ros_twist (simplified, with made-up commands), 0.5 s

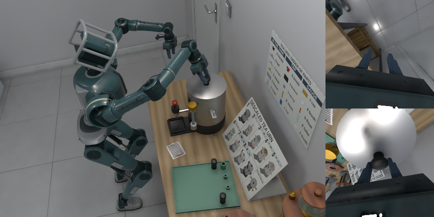R 595 -120 334, 35 -21 -91, 50 87 -1, 44. L 490 417 132, 1 0 -100, 65 76 1, 44. Base. Camera 287 -1345 1432, 3 70 -71, 98 -16 -11

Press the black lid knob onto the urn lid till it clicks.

right_twist: {linear: {x: -0.001, y: 0.001, z: 0.002}, angular: {x: 0.00, y: 0.00, z: 0.00}}
right_gripper: {position: 0.031}
left_twist: {linear: {x: 0.000, y: 0.000, z: 0.000}, angular: {x: 0.00, y: 0.00, z: 0.00}}
left_gripper: {position: 0.045}
cmd_vel: {linear: {x: 0.000, y: 0.000}, angular: {z: 0.000}}
